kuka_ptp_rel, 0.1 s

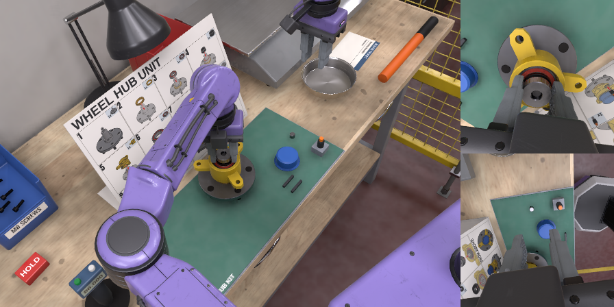R joints 138 31 46 83 -18 -100 138, 551 -207 259, 0 0 -100, -96 -29 0, 31. L joints 95 19 87 78 -50 -108 -124, 551 44 119, 0 0 -100, 61 79 0, 35. Torso joints 793. Base. Camera 40 319 888, 52 -30 -80, -57 -82 -7

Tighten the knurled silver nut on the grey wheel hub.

R: PTP_REL {A1 0.08, A2 -0.04, A3 0.02, A4 -0.12, A5 0.16, A6 -0.18, A7 0.02}
L: PTP_REL {A1 -1.15, A2 0.01, A3 1.76, A4 0.07, A5 -0.60, A6 -1.55, A7 -9.08}
L: GRIP(25.1)
SET_torso({t1 -1.2})
